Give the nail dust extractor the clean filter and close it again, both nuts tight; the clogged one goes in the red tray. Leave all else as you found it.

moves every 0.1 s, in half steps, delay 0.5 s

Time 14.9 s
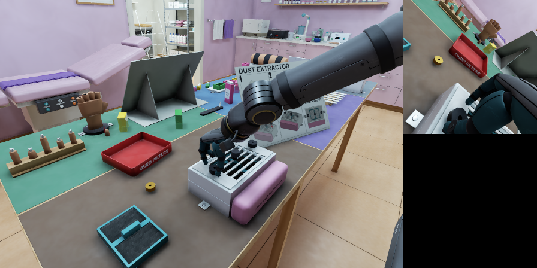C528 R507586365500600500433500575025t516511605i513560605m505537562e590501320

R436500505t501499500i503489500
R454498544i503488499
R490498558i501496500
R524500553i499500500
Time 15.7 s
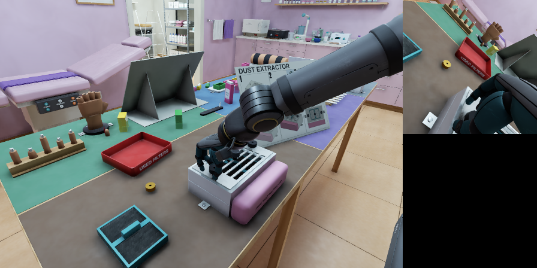C528 R501586360501600500433500575017t512518604i514559605m505537562e585503319

R513498446t497505499
R479498450t500501500
R458500455
R444500469i502495500
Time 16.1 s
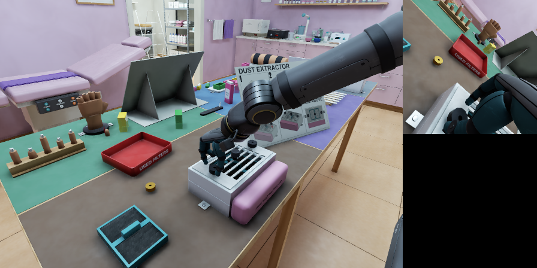C528 R507586365500600500433500575024t516512605i513560605m505537562e590501319

R436500505t501499500i502489500
R455500542i502488499
R490500558i500497500
R524500553i500501500
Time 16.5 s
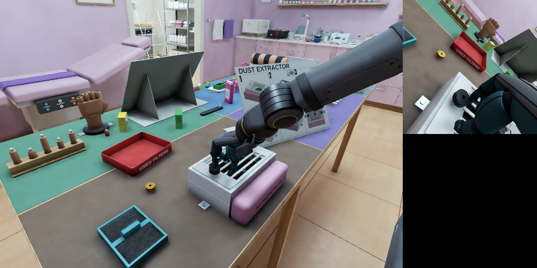C528 R509586358500600500434500575022t512519604i511570606m505537562e591499316

R543496547
R556498532
R566498499t490507500
R560500473t490513499
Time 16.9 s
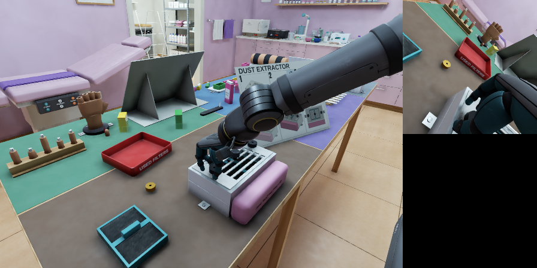C528 R500586361500600500433500575018t514517605i513558605m505537562e585503319

R538500466t497505499
Rt500501500
R505500496t502499500
hold
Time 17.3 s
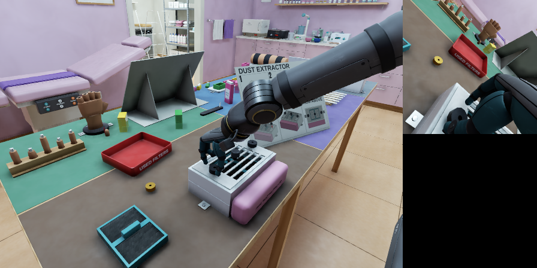C528 R507586365500600500433500575025t516511605i513560605m505537562e590500319

Rt501499500
R498500499
R483500489
R467502476
